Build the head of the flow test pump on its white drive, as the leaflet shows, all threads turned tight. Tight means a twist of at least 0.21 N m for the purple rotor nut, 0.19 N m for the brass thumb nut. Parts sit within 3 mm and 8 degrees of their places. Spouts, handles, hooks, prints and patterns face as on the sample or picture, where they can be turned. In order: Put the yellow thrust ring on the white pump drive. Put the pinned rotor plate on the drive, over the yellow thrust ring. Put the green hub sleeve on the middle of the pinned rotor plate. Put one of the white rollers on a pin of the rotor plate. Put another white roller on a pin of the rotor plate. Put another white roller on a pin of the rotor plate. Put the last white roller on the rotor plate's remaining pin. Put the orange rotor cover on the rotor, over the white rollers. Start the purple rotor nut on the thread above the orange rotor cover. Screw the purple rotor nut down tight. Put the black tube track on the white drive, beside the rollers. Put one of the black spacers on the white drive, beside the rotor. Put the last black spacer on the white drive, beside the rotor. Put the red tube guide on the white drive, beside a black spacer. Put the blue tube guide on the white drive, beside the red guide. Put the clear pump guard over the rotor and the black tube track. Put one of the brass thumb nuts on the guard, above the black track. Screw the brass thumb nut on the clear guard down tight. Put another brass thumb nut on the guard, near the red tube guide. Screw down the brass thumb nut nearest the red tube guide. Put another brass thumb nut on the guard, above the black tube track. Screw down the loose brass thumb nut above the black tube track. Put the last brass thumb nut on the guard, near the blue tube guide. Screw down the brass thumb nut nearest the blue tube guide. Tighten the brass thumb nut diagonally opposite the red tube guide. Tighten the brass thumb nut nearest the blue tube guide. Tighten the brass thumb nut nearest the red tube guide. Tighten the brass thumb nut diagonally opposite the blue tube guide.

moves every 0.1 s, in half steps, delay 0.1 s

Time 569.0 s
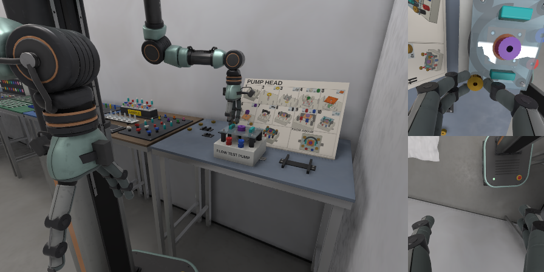C521 R458555314500600500523500597126t500425646i512574647m488574647e382475320 L529559457500600500460500408018t500519646i512483647m488484647e454489480

L498498501500604500500t500486494i500511496m500511495
L498498501500610500500t500486494
L498498501500612500500i500510496m500510496
L499498503500612500500t500488495
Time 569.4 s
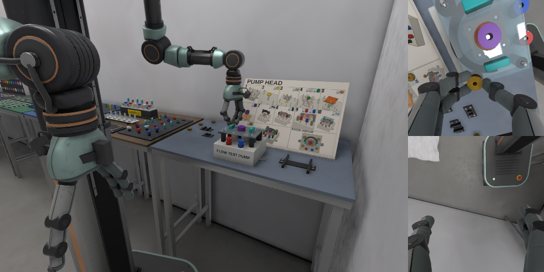C521 R458555314500600500523500597126t500425646i512574647m488574647e382475320 L529559457499600500409500459014t500516645i512485646m488486646e454489480

L501498502500614500500t500490496i500509497m500508497
L501498502500610500500t500491497i500507498m500507498
L501498502500612500500t500497499i500502499m500502499
L501498502500598500500t500501500i500499500m500499500
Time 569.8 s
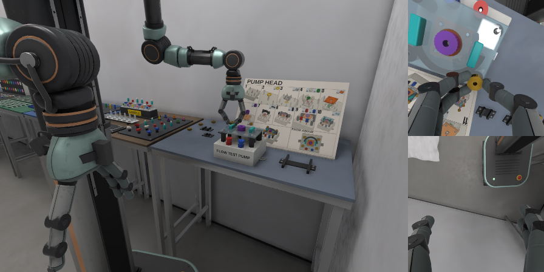C521 R458555314500600500523500597126t500425646i512574647m488574647e382475320 L529559458500600500408500540014t500517645i512485646m488486646e454489480

L498498501500520500500t500502500i500498500m500498500
L497498499500436500500t500503500i500497500m500497500
L499498498500396500500t500503500i500497500m500497500
L499500498500392500500
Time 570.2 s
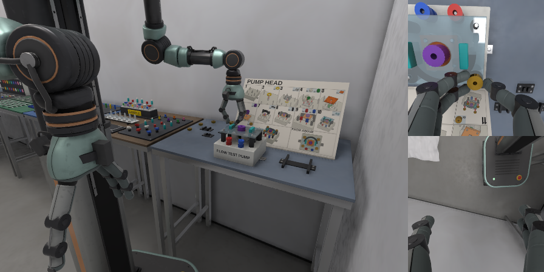C521 R458555314500600500523500597126t500425646i512574647m488574647e382475320 L529559458500600500407500536020t500520645i512482647m488483646e454489480

L499500498500390500500m500498500
L499498498500388500500i500498500m500497500
L499498498500388500500t500501500
L499498498500388500500t500496500i500504500m500504500
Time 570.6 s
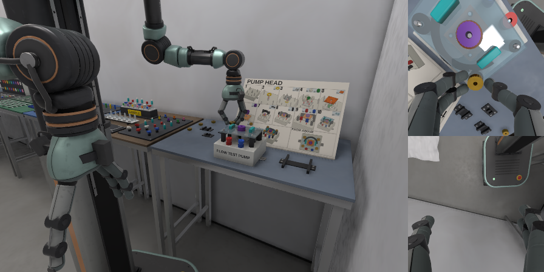C521 R458555314500600500523500597126t500425646i512574647m488574647e382475320 L529559457499600500410500456024t500521645i512480647m488480646e454489480

L502500499500388500500
L502500499500402500500t500496500i500505500
L500498500500482500500t500497499i500502499m500502499
L498498501499564498500t500488496i500508497m500508497
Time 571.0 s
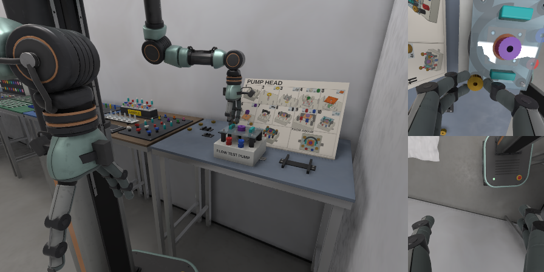C521 R458555314500600500523500597126t500425646i512574647m488574647e382475320 L529559457499600500460500408018t500519646i512483647m488484647e455489480

L498498501499604498500t500480491i500515494m500514494
L498498501500612500500t500479490i500515494m500515494
L499498503500610500500t500482492i500514495m500514495
L499498503500612500500t500488495i500509497m500510497
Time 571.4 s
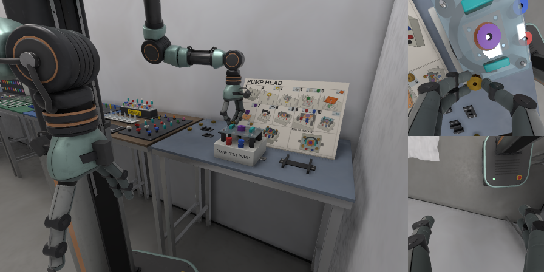C521 R458555314500600500523500597126t500425646i512574647m488574647e382475320 L529559457499600500409499459013t500516645i512485646m488486646e454489480

L499498503500612500500m500509497
L501498502500610500500t500490497i500507498m500507498
L501498502500592500500t500497499i500503499m500503499
L501498502500570500500t500501500i500499500m500499500
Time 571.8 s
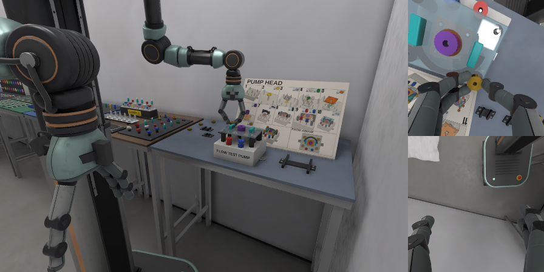C521 R458555314500600500523500597126t500425646i512574647m488574647e382475320 L529559457500600500408500538014t500517645i512485646m488486646e454489480

L499500503500536500500t500502500i500498500m500498500
L498500501500512500500t500502500i500497500m500497500
Lt500502500m500497500
L499498498500500500500i500498500m500497500
